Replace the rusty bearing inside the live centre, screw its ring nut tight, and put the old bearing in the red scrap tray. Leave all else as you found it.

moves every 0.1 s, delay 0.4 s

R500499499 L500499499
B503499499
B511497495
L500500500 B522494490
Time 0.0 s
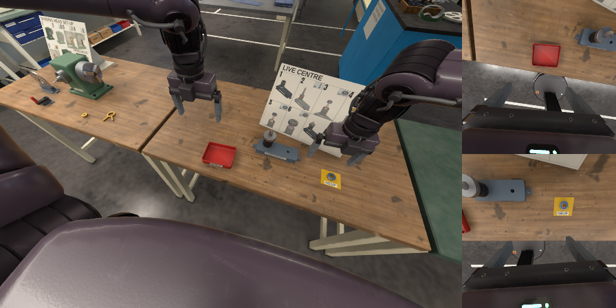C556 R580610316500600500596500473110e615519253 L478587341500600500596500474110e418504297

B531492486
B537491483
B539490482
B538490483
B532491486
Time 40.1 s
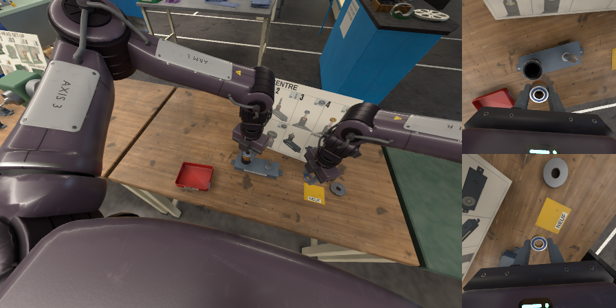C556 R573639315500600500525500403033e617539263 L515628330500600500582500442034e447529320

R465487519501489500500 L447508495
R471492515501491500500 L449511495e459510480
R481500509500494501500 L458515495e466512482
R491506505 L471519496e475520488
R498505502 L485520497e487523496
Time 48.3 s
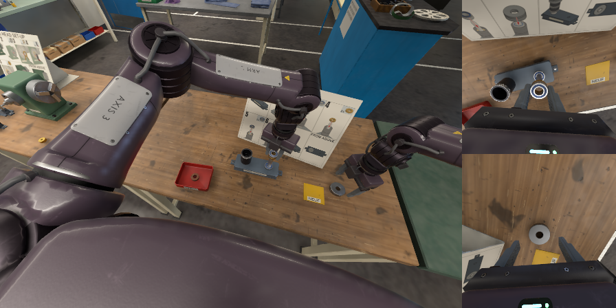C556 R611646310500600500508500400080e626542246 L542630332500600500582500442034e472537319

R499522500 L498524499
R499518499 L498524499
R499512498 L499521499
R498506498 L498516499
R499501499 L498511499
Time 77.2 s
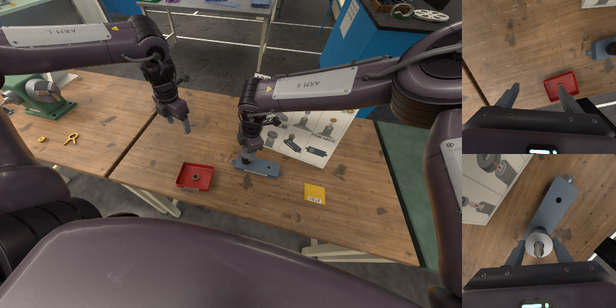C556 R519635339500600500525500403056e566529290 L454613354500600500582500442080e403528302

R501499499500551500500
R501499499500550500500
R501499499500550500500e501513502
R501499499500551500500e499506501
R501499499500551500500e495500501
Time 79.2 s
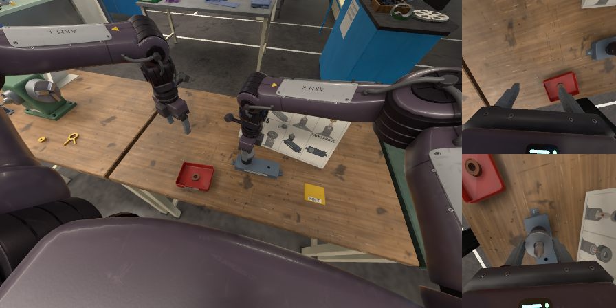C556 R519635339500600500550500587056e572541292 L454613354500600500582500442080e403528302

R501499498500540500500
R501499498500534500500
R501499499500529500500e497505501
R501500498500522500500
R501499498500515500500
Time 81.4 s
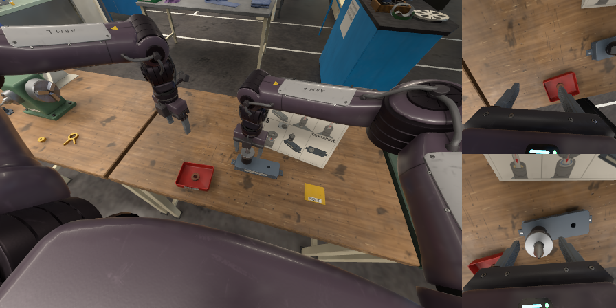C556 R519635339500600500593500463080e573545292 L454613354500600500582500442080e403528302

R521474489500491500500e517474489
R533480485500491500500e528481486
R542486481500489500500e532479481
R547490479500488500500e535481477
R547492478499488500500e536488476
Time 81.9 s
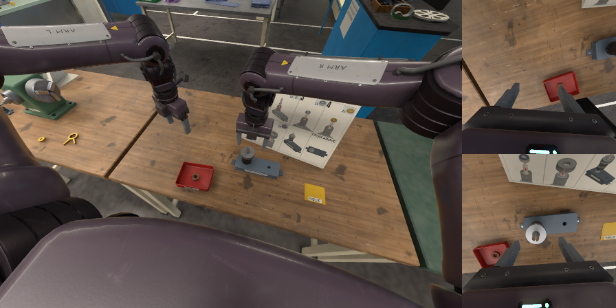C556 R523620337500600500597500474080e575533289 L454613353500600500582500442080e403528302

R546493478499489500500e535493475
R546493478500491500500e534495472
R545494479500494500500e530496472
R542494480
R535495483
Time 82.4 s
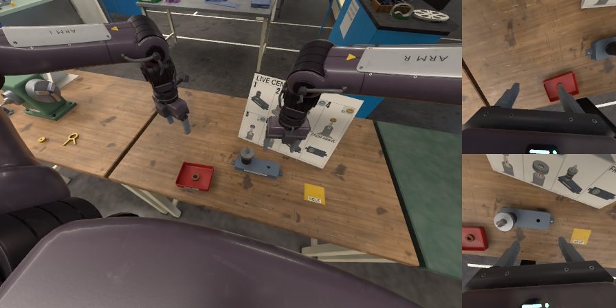C556 R546614327500600500600500496080e594522278 L453613354500600500582500442080e402528302

R525497488
R515498493
R506499496
R501499498
R500499499500499500500
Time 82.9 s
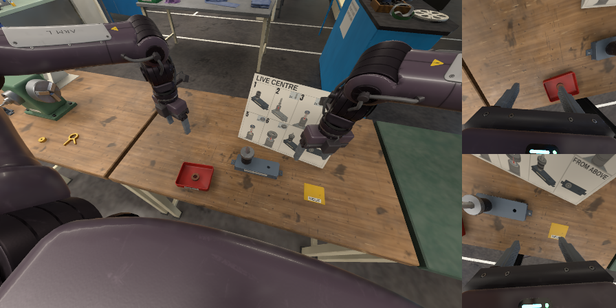C556 R567611318500600500600500503080e611521262 L453613354500600500582500442080e402528302

hold
R500499499500500500500
hold
hold
hold
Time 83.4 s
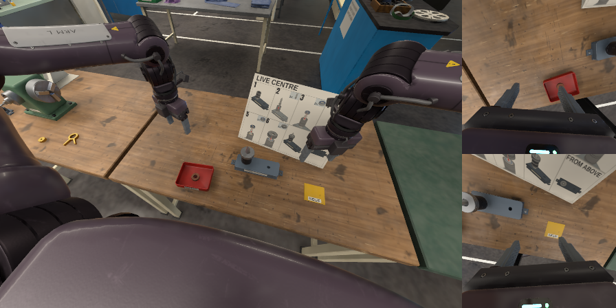C556 R570610316500600500600500504080e613521259 L453613354500600500582500442080e402528302

R500500498
hold
hold
hold
hold
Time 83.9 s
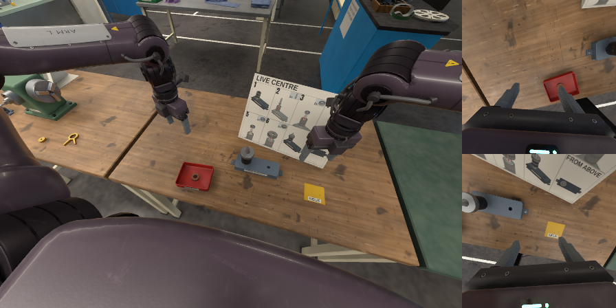C556 R570610317500600500600500504080e613521259 L453613354500600500582500442080e402528302

hold
hold
hold
hold
hold
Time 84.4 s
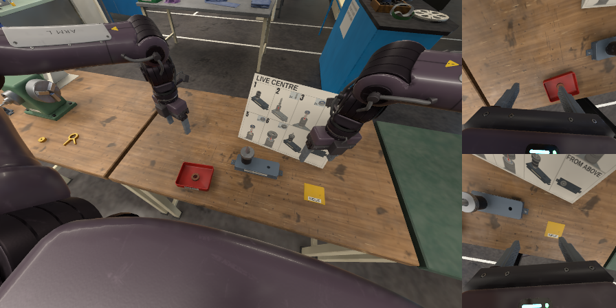C556 R570610316500600500600500504080e613521259 L453613354500600500582500442080e402528302

done
